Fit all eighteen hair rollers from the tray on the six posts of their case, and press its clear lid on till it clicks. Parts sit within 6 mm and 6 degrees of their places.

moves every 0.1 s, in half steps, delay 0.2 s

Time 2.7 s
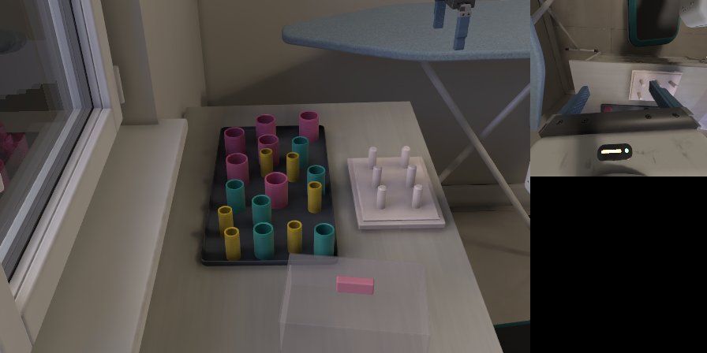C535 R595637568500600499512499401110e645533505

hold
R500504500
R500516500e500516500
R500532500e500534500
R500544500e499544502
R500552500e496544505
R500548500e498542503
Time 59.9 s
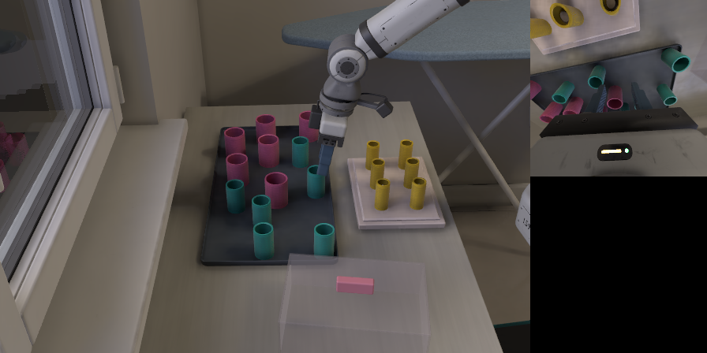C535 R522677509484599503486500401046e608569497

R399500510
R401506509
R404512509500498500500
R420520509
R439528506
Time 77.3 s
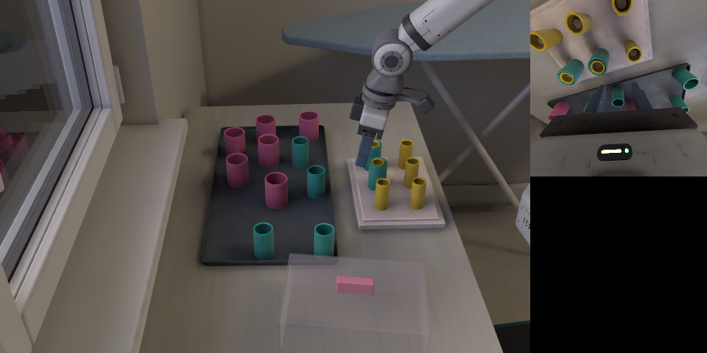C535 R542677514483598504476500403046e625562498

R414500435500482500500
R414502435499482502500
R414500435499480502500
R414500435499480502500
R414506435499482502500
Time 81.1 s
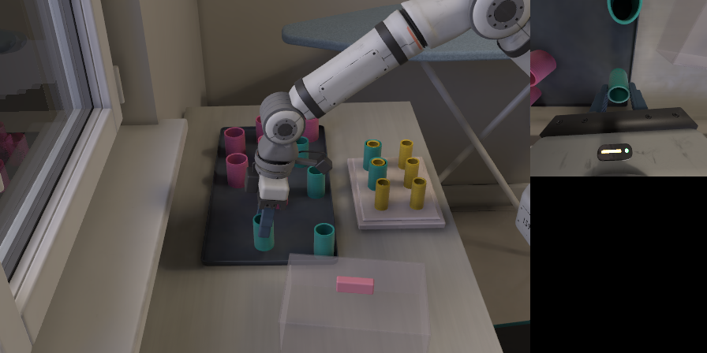C535 R494686477483598499508500400036e586585485

R573436534500506500500
R591464540500510500500
R598484546500512500500
R601494546500512497500
R601500546500512497500
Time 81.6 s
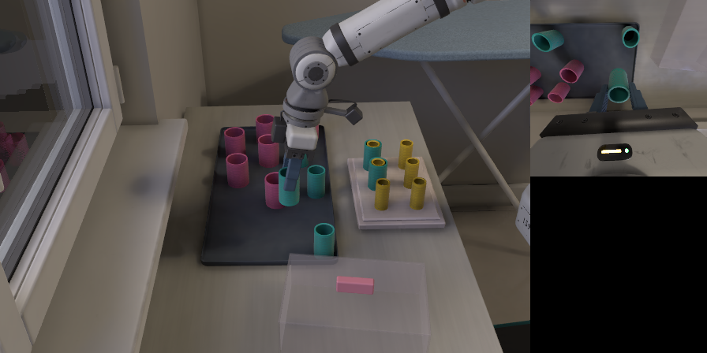C535 R509667484482598499504500400036e604571489

R600502545501512498500
R601500546501514498500
R600500545501512498500
R588502540500510500500
R573504534500508500500
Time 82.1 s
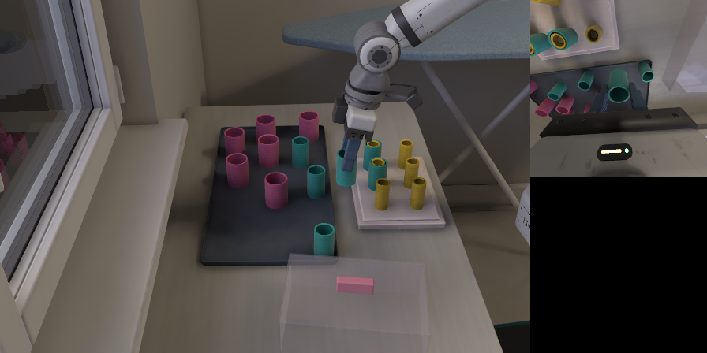C535 R537666496483598501492500400036e627561492

R548508522
R526510512
R511510506
R503508502
hold
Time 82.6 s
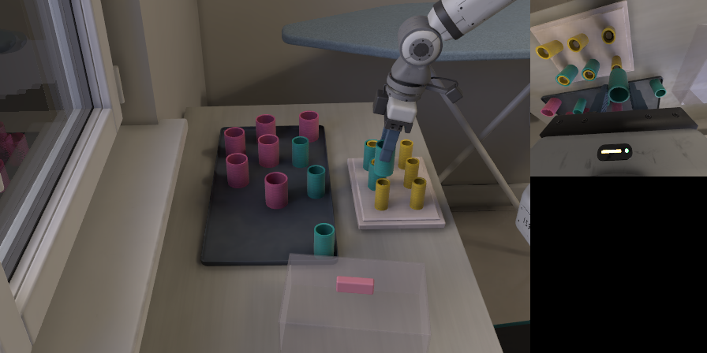C535 R553668504482598502487500401036e640558493

R498502499
hold
R500500500
hold
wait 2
R500512500
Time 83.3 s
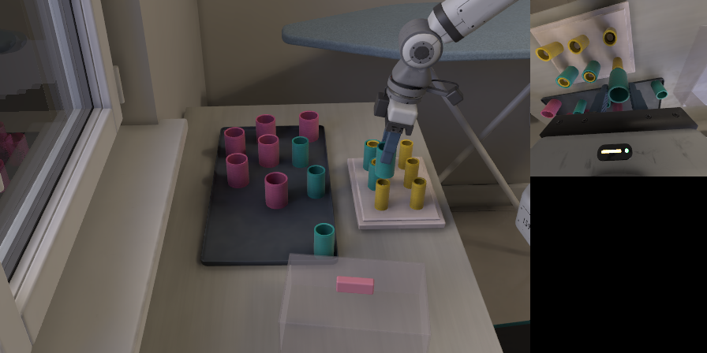C535 R554669504482598502487500401036e639558493

R500522503
R499526502
R500528500
R500540500
R500552500
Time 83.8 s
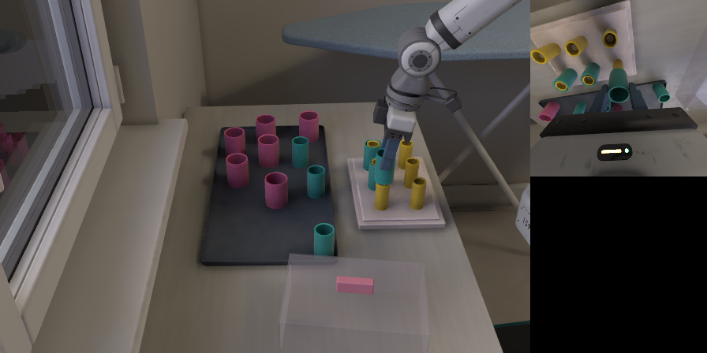C535 R554675505482598502487500401036e636559494

R499558502
R500556500
R500544500
R500526500500500500510
hold
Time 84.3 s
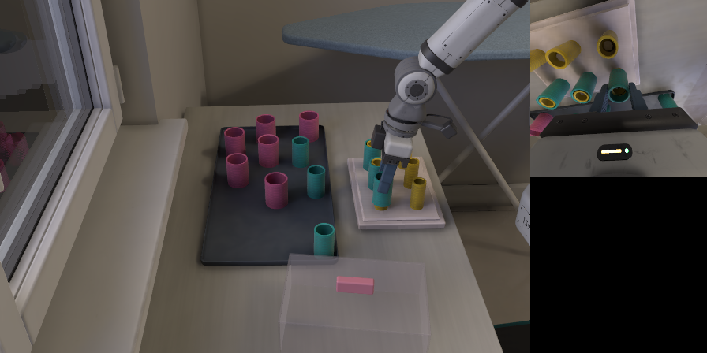C535 R554688505483598502487500401036e627561495

R502502501
hold
hold
hold
R501474498
R498448503
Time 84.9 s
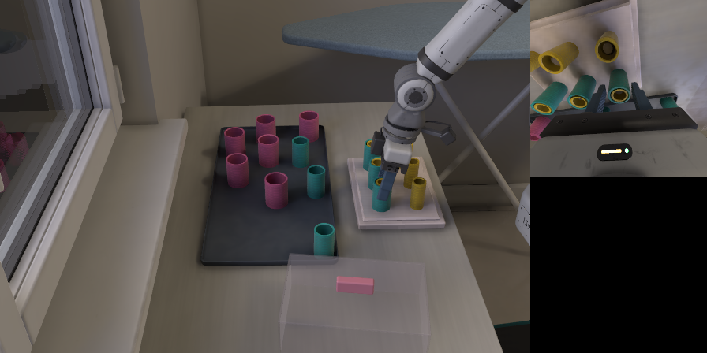C535 R554690505483598502487500401046e624562496

R482438524500502500500
R460446548500506500500
R444466568500510500500
R437484581500514500500
R432496587500516500500
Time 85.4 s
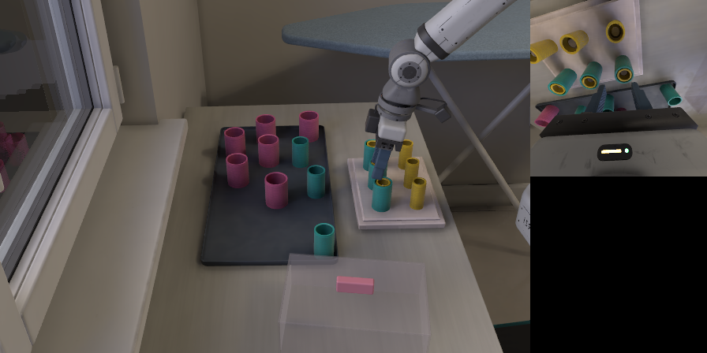C535 R550679510483598502485500401046e629560496

R432500587500516500500
R434500585502516501500
R434502585502518501500
R434506585502518501500
R436512582500516500500
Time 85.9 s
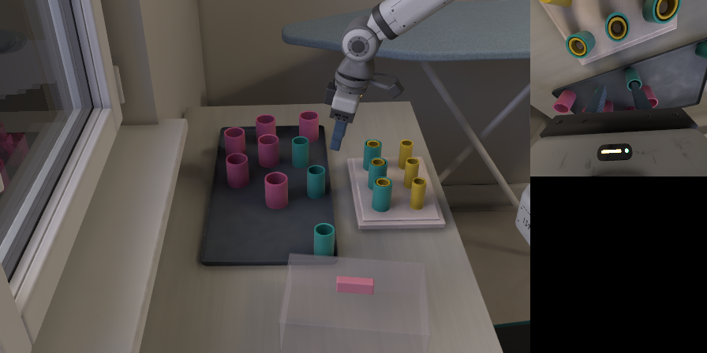C535 R531677533484599504471499404046e614567505

R446520569500510500500
R458528554502506501500
R475530532
R490524513
R498516503
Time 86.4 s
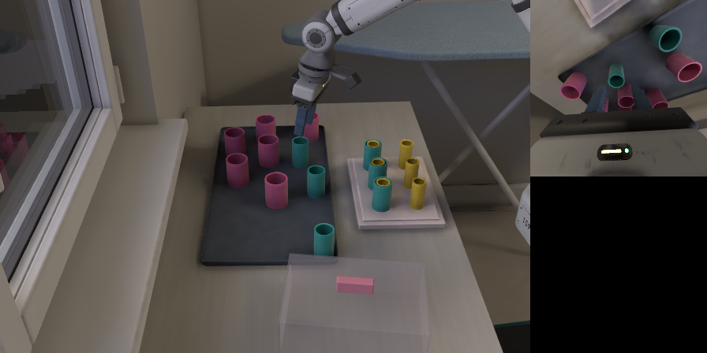C535 R516681553485599506459499409046e599578516

R500508500
R500504500
R501502498
hold
hold
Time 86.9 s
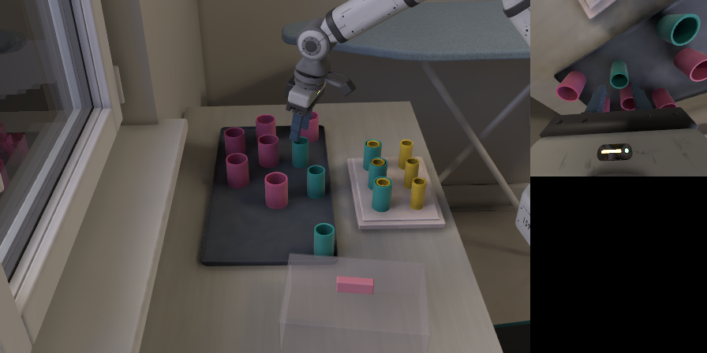C535 R514685554484598507459500409046e597580518

hold
R501508498
R502520497
R502532497
R502538497
R501532498
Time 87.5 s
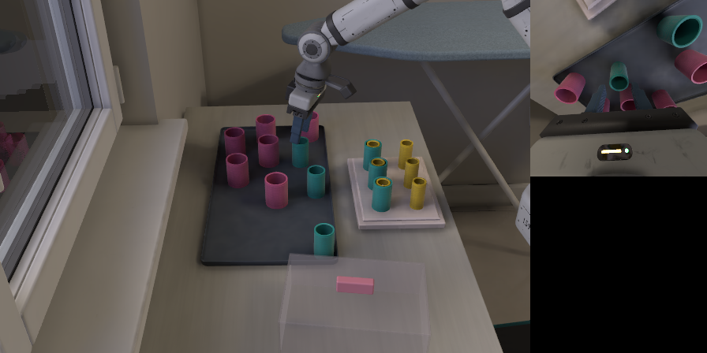C535 R515688554484598507459500409046e595581518

R500520500
R500510500
hold
hold
R500498500500500500487
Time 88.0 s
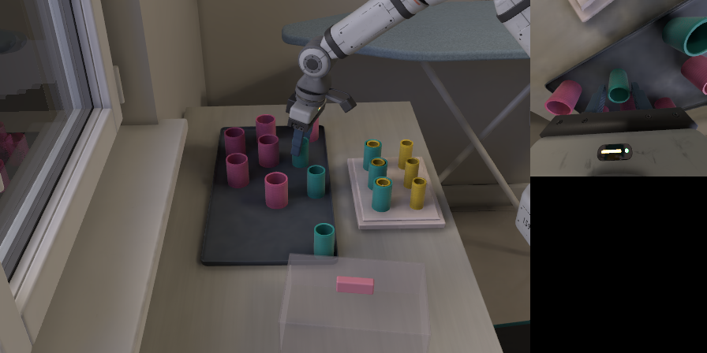C535 R515695554484598507459500409046e594583519

hold
hold
hold
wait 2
R500486500500500500496
R501466498
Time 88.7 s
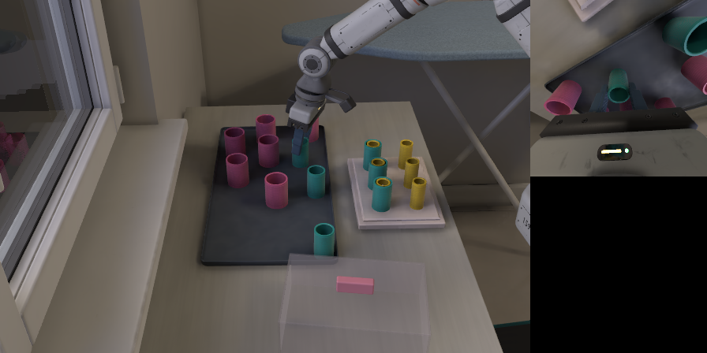C535 R515695554484598507459500409036e594583519

R501438498
R503416500
R520408498
R539412492
R565430485500502500500
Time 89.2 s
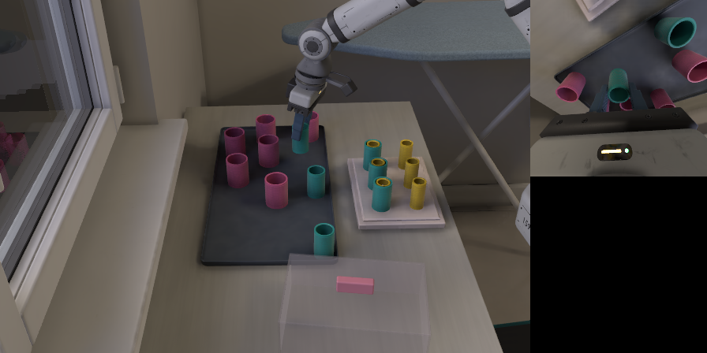C535 R515682553484598507459500409036e598579516

R583454481500506500500
R594476480500508497500
R600490479500508497500
R601498477500506500500
R601500477500506500500
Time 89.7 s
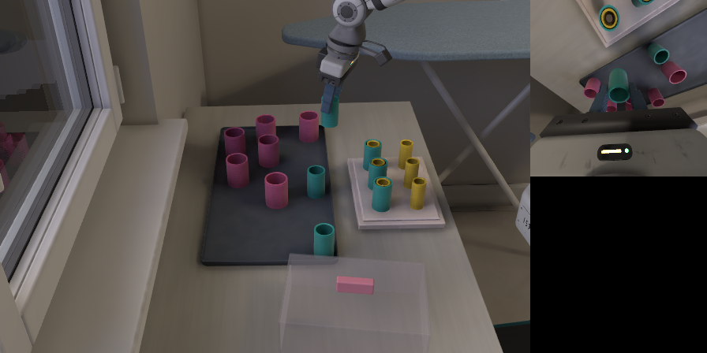C535 R533666549484598508456500410036e617566509

R600502479498508499500
R596502478500508497500
R586502481501506498500
R569504486
R545508492498502499500
